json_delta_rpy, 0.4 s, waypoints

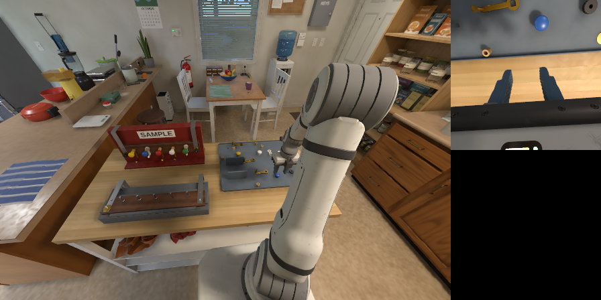R 452 -190 137, 0 1 -100, -1 -100 -1, 41. Base. Camera 6 140 731, 73 -9 -68, -12 -99 0

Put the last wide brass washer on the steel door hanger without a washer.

{"arm": {"position": {"x": 13.4, "y": -153.0, "z": -48.0}, "rotation": {"roll": -0.5, "pitch": 0.0, "yaw": 0.0}}, "base": {"forward": 0.1, "left": 0.0, "turn_left": 0.0}}
